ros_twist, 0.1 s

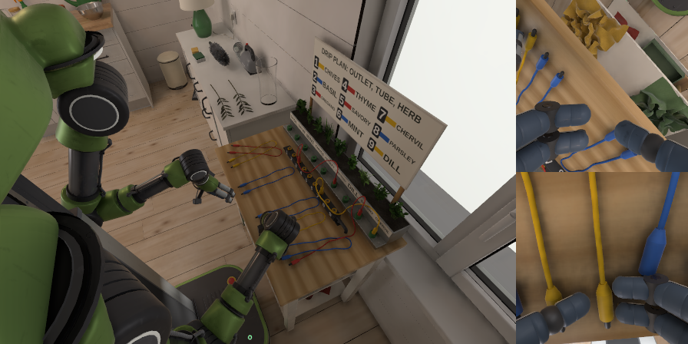R 359 34 763, -7 0 -100, -2 -100 0, 17, tips 0 -18 129, 12 16 130, -12 17 131. L 270 223 843, 44 -21 -87, -53 73 -44, 18, tips 0 18 129, 12 -17 131, -12 -17 131. Base. Camera 242 -325 1608, 18 62 -77, 92 -38 -9

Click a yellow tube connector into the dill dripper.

right_twist: {linear: {x: -0.001, y: 0.013, z: -0.024}, angular: {x: 0.00, y: 0.00, z: 0.00}}
right_gripper: {position: 0.018}
right_thumb: {thumb_x: 0.000, thumb_y: 0.000, thumb_z: 0.000}
right_index: {index_x: 0.000, index_y: 0.000, index_z: 0.000}
right_middle: {middle_x: 0.000, middle_y: 0.000, middle_z: 0.000}
left_twist: {linear: {x: 0.000, y: 0.000, z: 0.000}, angular: {x: 0.00, y: 0.00, z: 0.00}}
left_gripper: {position: 0.019}
left_thumb: {thumb_x: 0.000, thumb_y: 0.000, thumb_z: 0.000}
left_index: {index_x: 0.000, index_y: 0.000, index_z: 0.000}
left_middle: {middle_x: 0.000, middle_y: 0.000, middle_z: 0.000}
cmd_vel: {linear: {x: 0.000, y: 0.000}, angular: {z: 0.00}}
